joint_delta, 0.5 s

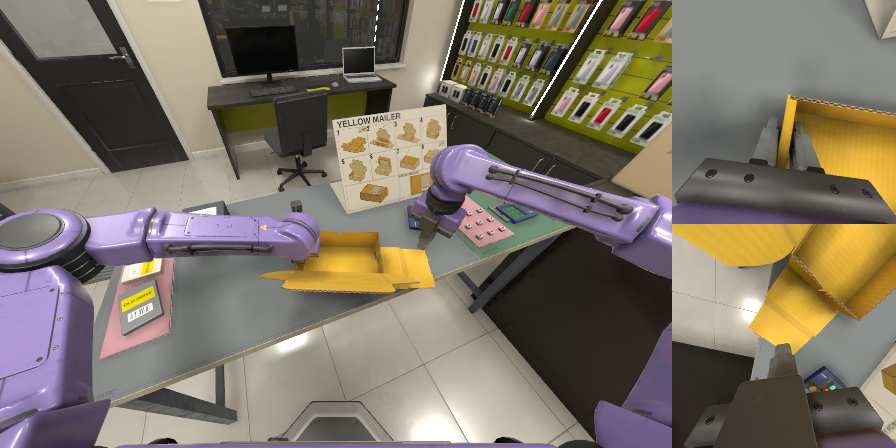R joints 117 53 72 108 -39 -108 -50, 476 -216 109, 0 1 -100, 69 72 1, 0. L joints 105 34 70 115 -89 -89 -71, 520 94 24, 51 8 -86, -2 -99 -11, 20. Torso joints 676. Base. Head 0 46. Camera 127 0 533, 70 0 -72, 0 -100 0

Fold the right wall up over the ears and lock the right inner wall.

R366602546519378526023501 L492491490495471501521500 T499 B500500500
